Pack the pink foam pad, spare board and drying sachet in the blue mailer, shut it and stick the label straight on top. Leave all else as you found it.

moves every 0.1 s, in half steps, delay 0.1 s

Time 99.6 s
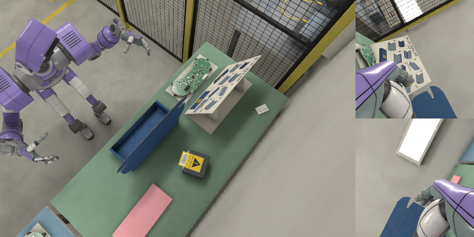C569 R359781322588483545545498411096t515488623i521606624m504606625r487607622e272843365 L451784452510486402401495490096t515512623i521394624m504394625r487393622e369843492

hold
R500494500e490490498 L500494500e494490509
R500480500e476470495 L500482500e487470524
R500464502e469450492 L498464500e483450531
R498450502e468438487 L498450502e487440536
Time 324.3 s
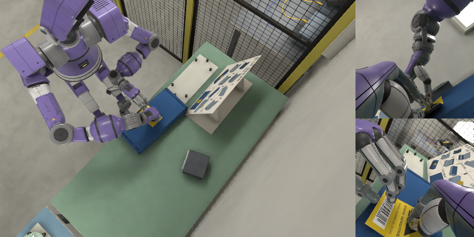C569 R471817370506600505576492564000t514545623i521549625m505550625r487551622e382762331 L458812384559560446456580540019t515471624i521437625m504437625r487436622e466794478

hold
hold
R498504502
hold
R501502496500502502500
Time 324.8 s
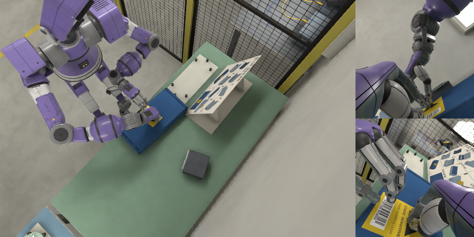C569 R471817370506600505576493564000t514545623i521549625m505550625r487551622e382762331 L458812384559560446456580540018t515470625i521437625m504437625r487436622e466795479

R506502493500504500500
R510502490500504500500
R511502488500504500500
R511502488500506500500
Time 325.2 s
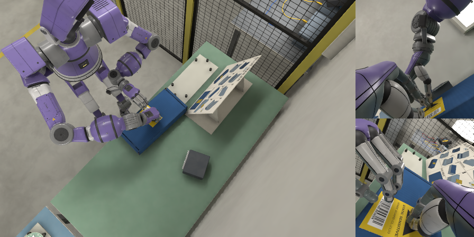C569 R472817369506600505577493563000t514545623i522550625m505550625r487551622e382762331 L458812384559560446456580540018t515470625i521437625m504437625r487436622e466795479

R511502488500506500500 L500500500
hold
hold
hold
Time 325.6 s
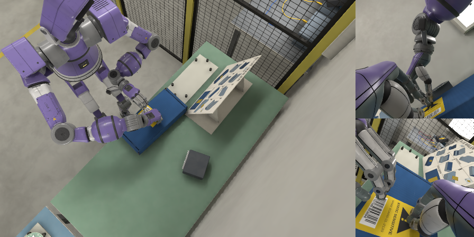C569 R474817367506600505579493560000t514545623i522550625m505550625r487551622e383762331 L458811384559560446456580540018t515470625i521437625m504437625r487436622e466795479

R490502508500498500500 L508496510500504500500t500502500i500498500m500498500r500497500
R480502516500496500500 L515492517500508500500t500508500i500492500m500492500r500492500
R475502522500496500500t504521490i498486494 L520488524500512500500t500513500i500487500m500487500r500490500
R477502522500494500500t505523489i498485493 L520488524500512500500t500516500i500484500m500486500r500489500
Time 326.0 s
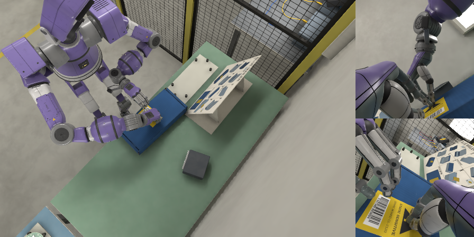C569 R473817369506600505579493561000t514545623i522550625m505550625r487551622e382762331 L459811385558560445457580542024t515473625i521434625m504434625r487433622e468792481

R480504518t505524488i498483492e493496494 L522488523502512500500t500514500i500487500m500487500r500488500
R485506515500496502500 L525490519502512502500r500489500
R490506508 L531490519504512503500r500493500
R495508505 L533488517505512503500
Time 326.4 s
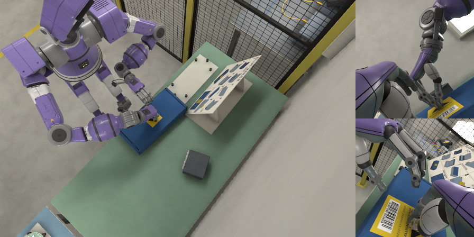C569 R469817372506600505577493564000t514545623i521550625m505550625r487551622e380762330 L464808390552561440460579546058t515490625i521417625m504417625r487418622e475783488

L536488515507510504500
L540488514507510506500
L542488513509512506500
R495506503 L544488513511512506500
